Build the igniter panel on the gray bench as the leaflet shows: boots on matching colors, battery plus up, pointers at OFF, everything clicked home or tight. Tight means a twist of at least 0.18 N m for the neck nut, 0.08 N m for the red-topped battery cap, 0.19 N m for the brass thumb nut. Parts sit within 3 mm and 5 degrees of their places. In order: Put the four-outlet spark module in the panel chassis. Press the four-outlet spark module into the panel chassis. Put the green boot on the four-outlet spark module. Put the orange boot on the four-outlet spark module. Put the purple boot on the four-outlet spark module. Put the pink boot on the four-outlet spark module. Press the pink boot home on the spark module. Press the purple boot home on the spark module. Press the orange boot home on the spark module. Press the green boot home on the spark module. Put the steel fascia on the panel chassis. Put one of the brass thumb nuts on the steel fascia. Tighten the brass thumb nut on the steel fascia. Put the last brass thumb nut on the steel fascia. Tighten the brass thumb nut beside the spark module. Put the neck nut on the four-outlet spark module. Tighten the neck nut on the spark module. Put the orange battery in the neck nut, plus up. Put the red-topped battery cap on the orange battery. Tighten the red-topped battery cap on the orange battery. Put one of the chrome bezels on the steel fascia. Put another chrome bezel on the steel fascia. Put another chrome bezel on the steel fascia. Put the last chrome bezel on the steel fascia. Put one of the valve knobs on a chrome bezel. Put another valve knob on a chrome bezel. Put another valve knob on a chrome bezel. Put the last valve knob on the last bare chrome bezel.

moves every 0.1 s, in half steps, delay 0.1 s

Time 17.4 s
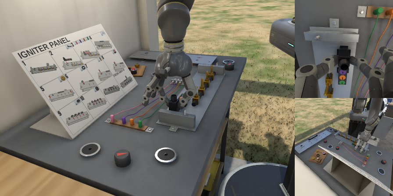C526 R516591426499600503411498545021t500477675i530594677m500521678r470595676e569438429

R499510502
R500510500
R502512501
R501510502
R501508502
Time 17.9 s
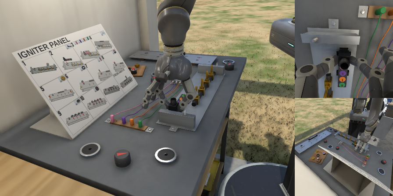C526 R516593426499600503411498545021t500477675i530594677m500521678r470595676e567439428

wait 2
R501502502t500513495m500477491
R501498502t500501500m500499500
R501498502t500499500m500501500
R501496502t500498500m500502500
R504488507496498499500t500497500m500503500
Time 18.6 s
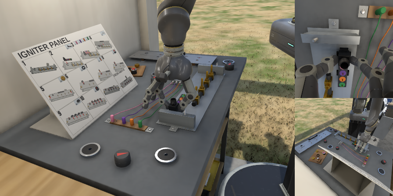C526 R516593426499600503411498545025t500475675i530594677m500524678r470595676e567439428

R507482512494498498500t500494500i500509496m500506500r500509496
R515480519494500498500t500493500i500517491r500517491
R525482522t500496500i500523486r500517491
R542490521i500519486r500516489
R551500518i500513490r500514489
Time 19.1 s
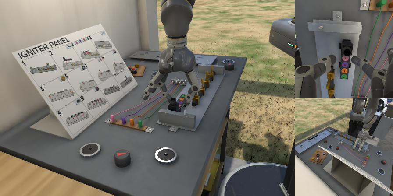C526 R520588430500600500411500545038t500469676i530613667m500530678r470611668e571435434

R538510512i500508493r500511491
R517518505i500505496
R504520501r500504497
R500520500
R500518500i500501499
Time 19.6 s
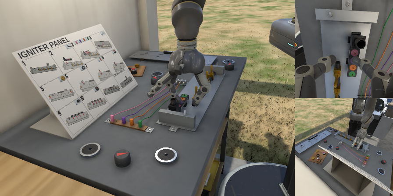C526 R527592432500600500411500545038t500469676i530624657m500530678r470625657e572434435

R502520499
R504526499
R504528499
R505522497
R505518497m500504504
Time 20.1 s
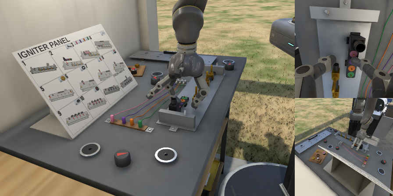C526 R526594433498600501411498545035t500469676i530625657m500527675r470625657e570436434

R505502497
R507488498m500505505
R502488499m500504504
Rm500501501
R500498500m500498499
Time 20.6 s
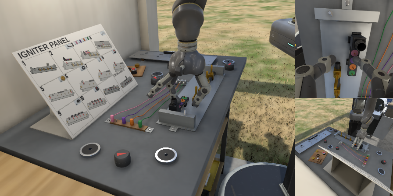C526 R527592433500600500411500545040t500469676i530625657m500532680r470625657e571435434

hold
R500496500t500503500m500491498
R498474499500498500500t500504500
R495452496500496500500t500504500
R485444489499492502500t500504501m500496500
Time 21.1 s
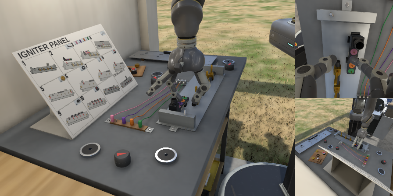C526 R526589432500600500410500544030t500471675i530625657m500524678r470625657e573434435

R470448482499486502500t500504500
R450464472502476501500t500502500i500499501m500496499
R435480461502468501500t500511496i500495505m500483494r500497502
R424492454502462501500t500502500i500500501m500501500r500500499
R420498453501460502500i500501499m500504501r500501499
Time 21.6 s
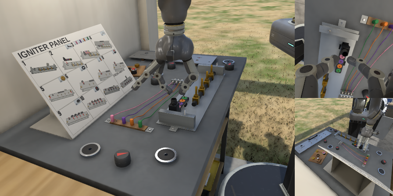C526 R514578425499600500403499524012t500478674i530623658m500514675r470623659e577431434

R420500453501460504500m500509503
R422500455501462504500
R431506458501466502500i500504497
R442512465501470502500
R456526472499476502500i500503498
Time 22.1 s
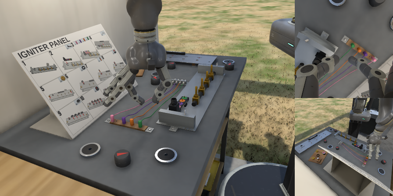C526 R493579413497600501401497487021t500477676i530623658m500521678r470625657e565440431

R468538482499484502500
R482542490499492502500
R493536496
R498520499
R500506500499500502500
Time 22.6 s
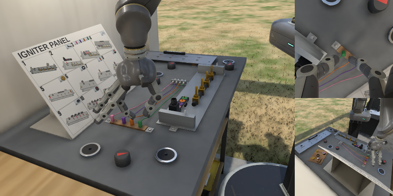C526 R487589409496600501403497477021t500477676i530624658m500521678r470625657e557449429

hold
hold
R500506500501500502500
R498516499
R500524500
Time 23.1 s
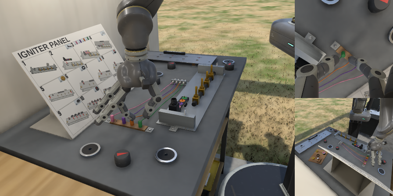C526 R487590409495600501403495477021t500477676i530624658m500521678r470625657e557450428

R499528502
R499522502
R500514500
R500506500
hold
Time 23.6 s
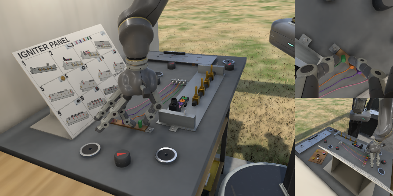C526 R487596409495600501403495477021t500477676i530624658m500521678r470625657e554453427

hold
Rt500504500m500496500
Rt500505500m500495500
Rm500495500
Rt500505500m500495500
Rt500505500m500495500
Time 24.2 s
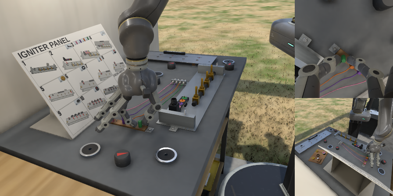C526 R487596409495600501403495477012t500481676i530624658m500517678r470625657e554453427

Rm500495500
Rt500505498i500501499m500492497r500499501
Rt500516493i500498502m500476488r500495504
Rt500525487i500494505m500462478r500493506
Rt500528486i500491507m500459475r500493506
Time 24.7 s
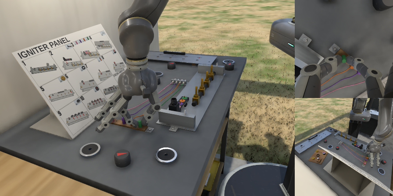C526 R487596409495600501403495477006t500484675i530622659m500513678r470622659e554453427

Ri500491507r500492506
Ri500492506r500492506
Ri500492505r500492506
Ri500492505r500492505
Ri500493504r500492505
